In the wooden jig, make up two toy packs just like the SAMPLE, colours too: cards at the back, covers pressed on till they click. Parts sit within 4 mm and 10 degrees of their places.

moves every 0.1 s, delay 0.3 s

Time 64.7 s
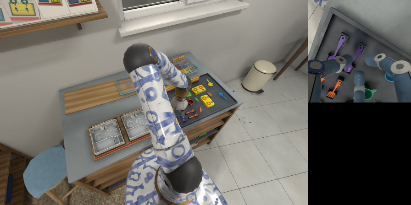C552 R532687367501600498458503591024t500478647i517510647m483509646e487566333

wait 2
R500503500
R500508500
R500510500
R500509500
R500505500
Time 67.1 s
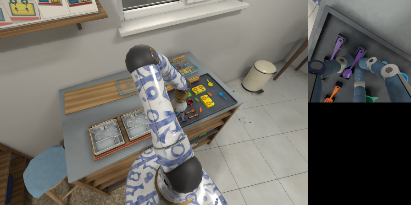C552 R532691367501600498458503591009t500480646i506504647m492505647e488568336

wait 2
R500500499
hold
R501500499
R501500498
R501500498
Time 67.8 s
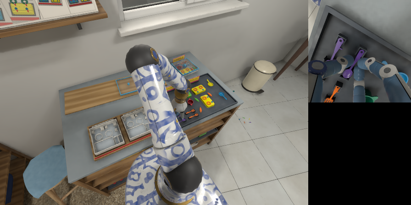C552 R532691367501600498458503591006t500481646i505502647m492503647e488568336

R501500498
hold
hold
Rt500501500i496498498
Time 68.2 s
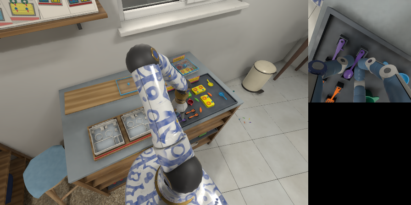C552 R532691366501600498458503591006t500481646i505503647m493504647e488568335

Rt500504499i493496496m506496497
Rm507496496
Ri492496495
Rt500503499
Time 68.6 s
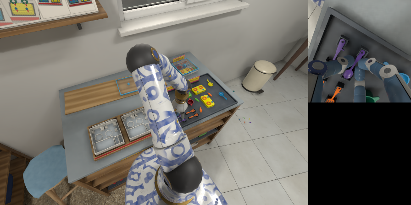C552 R532691366501600498458503591006t500481646i505503647m493505647e488568335

Ri492496496m507496497
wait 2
Ri492495496
Ri492496496
R500500499504501499500i493496497m506497497
R500501499509503498500t500501499i494497497
R500501499511505497500m505497498
R500501499511506496500t500501500i495497497m505498498
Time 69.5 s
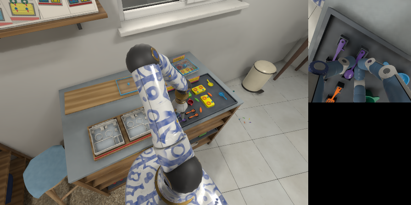C552 R532691366501600498458502591004t500484646i505502648m493504647e488568335

R501500498508504497500i495498497m504498498
hold
hold
R499500501i495498498
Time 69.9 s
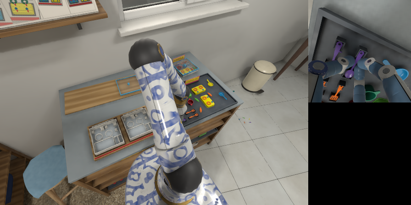C552 R532691366506599513464490593005t500482646i505502648m493504648e491562332

Rt500501500i498499499m502499499
R499500502t500499500i501500500m500501500
Ri501501500m499501500
R499500502t500498500i501501500m499501500
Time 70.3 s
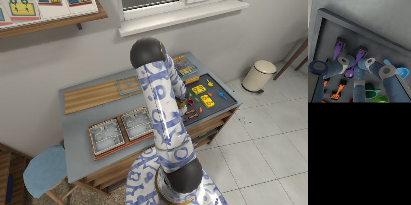C552 R532691366507599515464489593005t500483647i505502648m493504648e492561331

Rt500498500i502501500m498501500
Rt500502499i495498497m504498498
Rt500503499
Ri495498498
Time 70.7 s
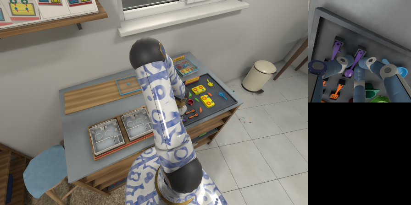C552 R532691366507599514465489593009t500480647i507503648m492505648e492561331

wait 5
R499500500t500504499i494498497m506497497
R499500499t500505499i493497497m507497497
R500500498t500505498
R500501498
R500501497i493497496
R501500497t500503499m507497496
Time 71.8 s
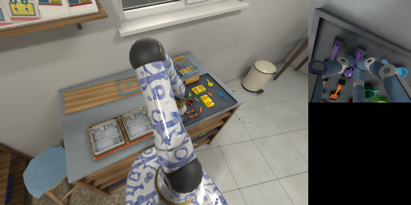C552 R531691366507599515464489593005t500482647i505501647m493503647e492561331

hold
hold
hold
R499501499500497499500t500503499
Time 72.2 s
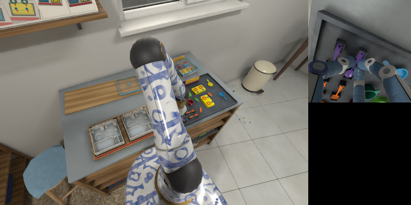C552 R532691365507599515464489593004t500483646i504502647m493503648e493560331

R499501499500494499500e497501500
R499500498499492499500
R499501498499492499500
hold
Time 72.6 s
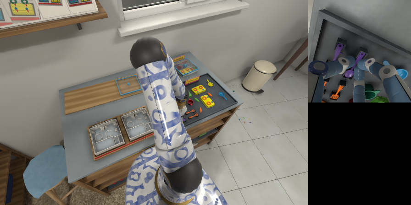C552 R532691365507599515462489592004t500483646i504503647m492503647e493560331

R500500498500498500500
hold
hold
hold
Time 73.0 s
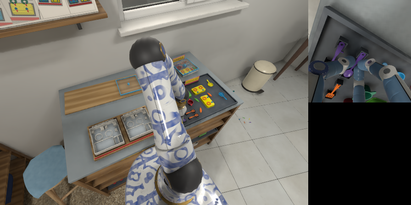C552 R531691365507599515454490588004t500483646i504503647m492503647e492560331

hold
R500500501
R500499501
hold
R500498500
hold
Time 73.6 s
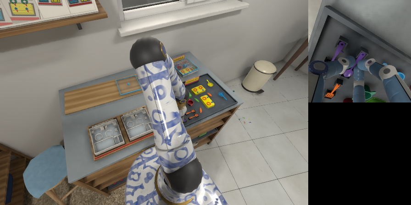C552 R531691365506599515454490588004t500483646i504503647m492503647e492560331

R500498500
R500498500
Ri494498497m507498497
Ri494498497
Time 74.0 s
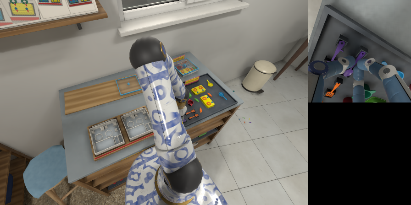C552 R531690365506599515454490588004t500483646i504502647m492503647e492560330

hold
hold
R500501500500501500500
R499503500500502500500t500501500i495499498m506499498
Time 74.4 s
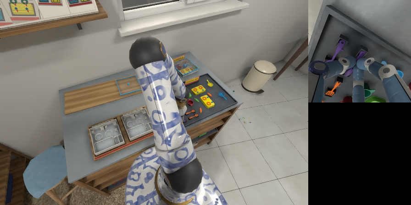C552 R531690365506599515454490588003t500484646i504501647m492502647e492559330

R499504500500502500500
R499504500500502500500i496499499m505499498
R500503500500502501500i497499499
R500502500500502501500t500501499m506499497
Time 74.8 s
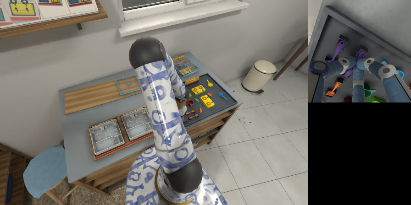C552 R531690365507599515455490589003t500484646i504501646m492502647e492560330

hold
hold
Ri498499499
hold
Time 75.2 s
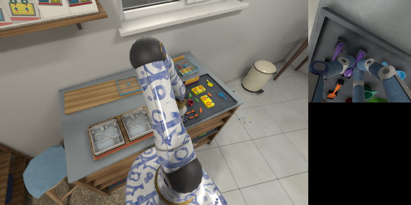C552 R531691365506599514458490590004t500483647i503502647m491503648e492560331

Rt500503499i496497497m507498497
Rt500506498i492495495m511495494
Rt500509496i488493492m515493491
hold
hold
Rm514494492
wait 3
R500499500
R500498500
R500498500t500505498i490495494m512495494
R500498500t500501500i493497496m510497495
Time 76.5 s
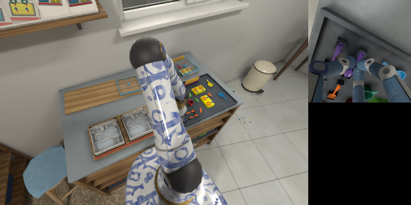C552 R531691365506599514458490590003t500484646i503502647m492502647e492560331

R500498500t500501500i491497495m511497494
Rt500503499i490496494m513497493
Rt500501502i500502500m504501500
hold
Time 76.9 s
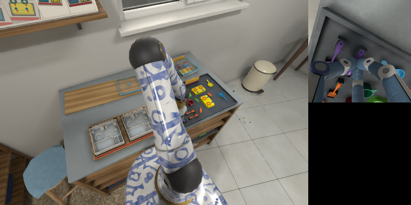C552 R531690365506599514458490590000t500487645i504500646m492501647e492560330

Rt500502501i499502500
Rt500504501
Rt500504500
R500500500t500505500m504499498
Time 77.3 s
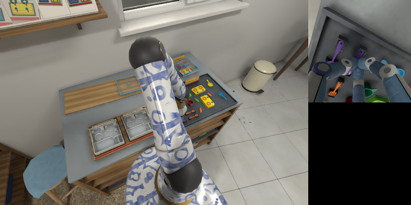C552 R531690365506599514458490590001t500488646i506502647m493502648e492559330

Rt500502499i496498498m506498497
Rt500504497i492495495m510495494
Rt500508495i488493492m514492491
Rt500509495i486493491m515492491
Rt500508496i488494493m513494492
R500498502499500502500t500507497i489495494m512495494
R500494502497500504500t500509496i487494492m514493492
R502493502495500505500t500505497i491496494m510496494
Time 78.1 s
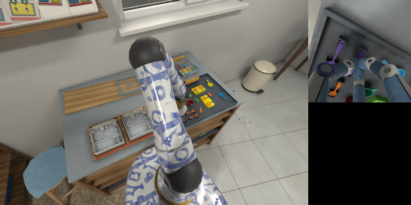C552 R531690364506599514458490590000t500491646i505502647m494502647e492559330

R505493502493499506500t500495499i503503498m498503497
R506495502494499504500t500485500i514510499m486509498
R503498500497500502500t500484501i516511500m484510500
hold
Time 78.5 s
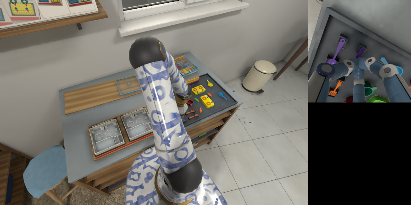C552 R531688365503599511458491590000t500491646i506502647m494502648e492560330

hold
hold
hold
R499506501
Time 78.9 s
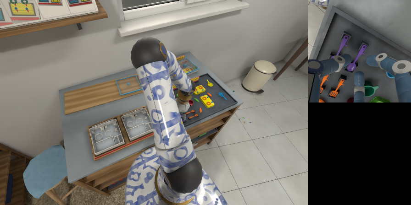C552 R533687365498600505458495591027t500476647i518511646m482510646e493561332

R499511502
R500511502
R500508501
R500504500
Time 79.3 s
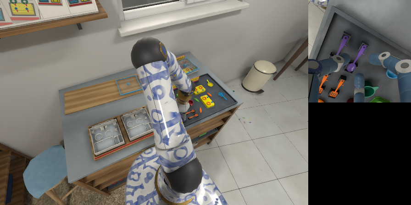C552 R533688365498600505458495591036t500474647i522513646m478512647e493562332

hold
hold
Rt500503500i498499500m503498500
Rt500506500i496497500m505497500
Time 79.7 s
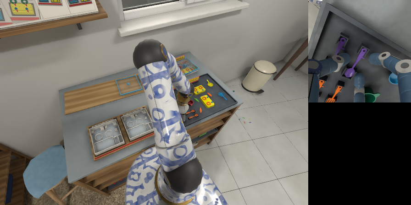C552 R533691366498600505458495591036t500474647i522513646m478512647e494564335

Rm505497500
Rt500506500i496497500m506497500
Rt500506500i496498500m506497499
Rt500506500i496498500m506497499
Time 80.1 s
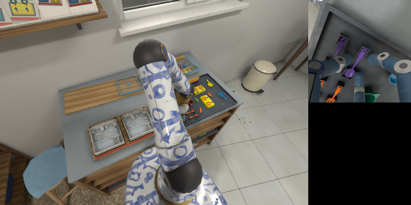C552 R532691366498600505458495591028t500478647i520512647m481511647e494564335

Rt500501500i496498500m506496499
Rt500500499i496498500
Ri496498500m506495499
Ri496497500m506495499
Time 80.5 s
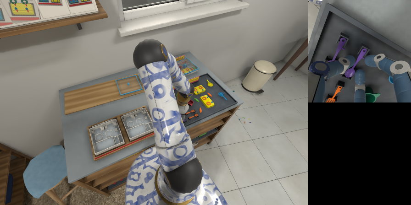C552 R533691366498600505458495591018t500483648i515509647m486510647e494564335

Ri496497500m506495499
Ri495497500m505495499
Ri495498500m504495499
Ri495497500
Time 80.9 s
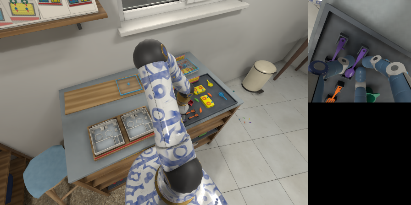C552 R532691366498600505458495591012t500482647i511506647m491507648e494564335

Rt500502499i497499498m502496498
Rm502497498
Rt500503499i497499498m503496498
hold
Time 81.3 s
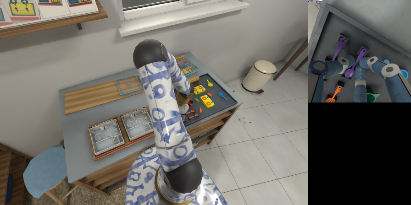C552 R532691366498600505458495591006t500482647i508504648m495505647e494564335

hold
Ri496499498
hold
hold
hold
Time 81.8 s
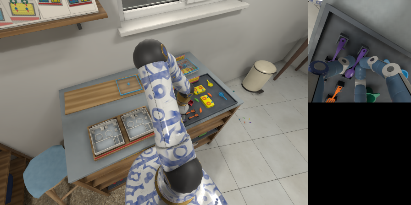C552 R532691366498600505458495591005t500483646i508504647m496504647e494564334

hold
R499500500
R498500500m502497499
R498500499
R498500499
R499501499i497499499m502498498
hold
R500501499
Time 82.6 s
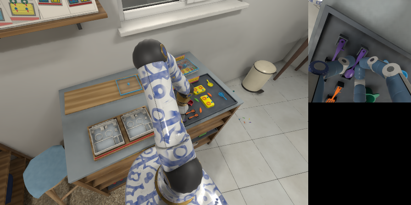C552 R532691365498600505458495591005t500483647i508504647m495503647e493564334

R500501499
hold
hold
Rt500501500i499500499m501499499
R500501500t500498500i505503500m495503500
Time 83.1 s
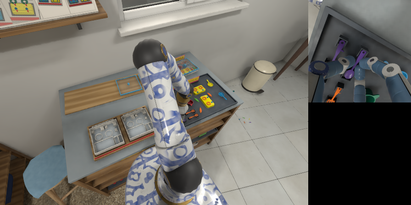C552 R532691365498600505458495591005t500483646i507504647m494504647e494564334

Rt500494500i511507500m488507500
Rt500493500i513507500m486507500
Rt500493500m486506500
Rt500494501m489504500
R500500500t500495501m495502500
Rm500500501
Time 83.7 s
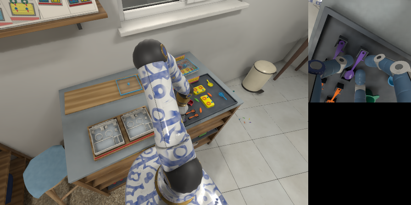C552 R532692365498600505458495591021t500480646i516509646m486509646e494564334

Rm502499500
R500500501
R499500502t500498501
Rm501500500
R499500502
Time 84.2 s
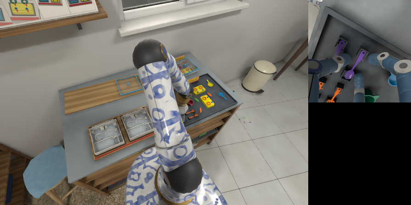C552 R532692365498600505458495591033t500475646i521512646m478512647e494564334

Rt500500501
R500499501t500501500
R500498501t500502500
R500495500
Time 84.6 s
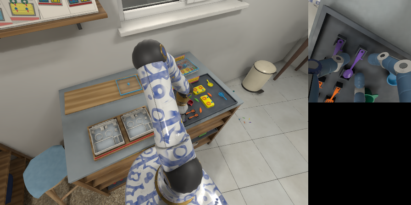C552 R531691366498600505458495591034t500473647i521512646m479512646e493564334

R500492500
R500489500
R500487500
R500489499501492497500t500506499i496498500m504498500
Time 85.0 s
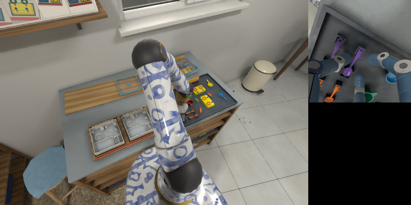C552 R531690366498600505458495591033t500475647i521512646m479512647e493563334

R499494499503479492500e493492489
R499498498504470488500t500505500i496498500m504497500e492492488
R499500498503468486500m502499500
R499500498502467485500t500503499i495497498m505497498
